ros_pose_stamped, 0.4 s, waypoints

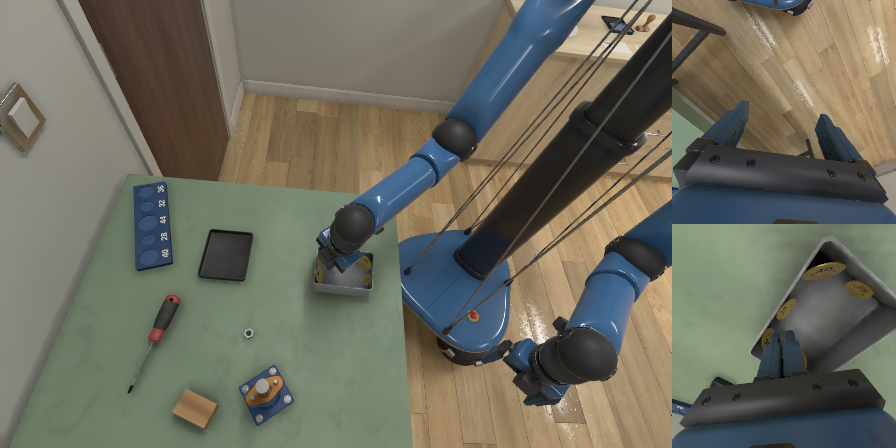R 600 -238 38, 0 -17 -99, 5 98 -17, 8. L 507 202 74, 0 0 -100, 0 100 0, 94. Base. Camera 904 -8 813, -42 -33 -85, -73 68 10
right_pose: {position: {x: 0.5995, y: -0.2379, z: 0.0380}, orientation: {x: 0.025, y: 0.996, z: -0.085, w: 0.000}}
right_gripper: {position: 0.0079}
left_pose: {position: {x: 0.5069, y: 0.2018, z: 0.0744}, orientation: {x: 0.000, y: -1.000, z: 0.000, w: 0.000}}
left_gripper: {position: 0.0940}
base: {forward: 0.0000, left: 0.0000, turn_left: 0.000}

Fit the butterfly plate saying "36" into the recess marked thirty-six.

right_pose: {position: {x: 0.5993, y: -0.2418, z: 0.0197}, orientation: {x: 0.025, y: 0.997, z: -0.071, w: -0.001}}
right_gripper: {position: 0.0089}
left_pose: {position: {x: 0.5063, y: 0.2015, z: 0.0751}, orientation: {x: 0.000, y: -1.000, z: 0.000, w: 0.000}}
base: {forward: 0.0002, left: -0.0001, turn_left: 0.001}
